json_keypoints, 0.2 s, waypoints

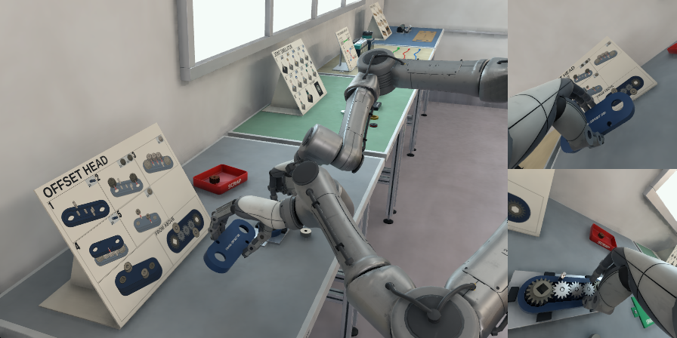R 654 -90 42, 3 -2 -100, 82 -57 3, 19, tips 15 26 134, 17 75 135, 7 48 73, -11 46 65. L 673 226 109, 50 -1 -86, -86 6 -50, 52, tips 13 -15 134, 25 -83 135, 6 -83 136, -11 -83 131. Base. Camera 349 1083 654, 29 -88 -39, -95 -31 1
{"right": {"points": [651.1, -87.8, 161.8, 638.2, -78.7, 41.2, 670.1, -101.1, 42.4], "thumb": [14.6, 26.3, 134.3], "index": [16.8, 75.3, 135.4], "middle": [6.9, 47.7, 72.8], "ring": [-11.1, 45.7, 64.7]}, "left": {"points": [612.5, 226.6, 212.7, 641.8, 227.9, 91.0, 703.7, 223.7, 127.0], "thumb": [12.7, -15.1, 134.2], "index": [24.7, -82.7, 135.3], "middle": [6.1, -83.3, 135.7], "ring": [-11.4, -83.5, 131.4]}, "base": [0.0, 0.0, 0.000]}

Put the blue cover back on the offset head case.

{"right": {"points": [650.1, -87.6, 172.4, 636.8, -78.2, 51.8, 669.5, -101.2, 53.1], "thumb": [14.9, 25.7, 134.3], "index": [16.1, 76.3, 135.4], "middle": [6.9, 48.0, 76.6], "ring": [-11.1, 44.6, 69.7]}, "left": {"points": [613.7, 216.3, 215.0, 647.1, 217.6, 96.3, 696.8, 214.1, 123.9], "thumb": [14.7, -60.1, 120.2], "index": [22.4, -58.6, 129.4], "middle": [6.5, -71.2, 132.5], "ring": [-11.6, -77.5, 130.4]}, "base": [0.0, -0.1, 0.000]}
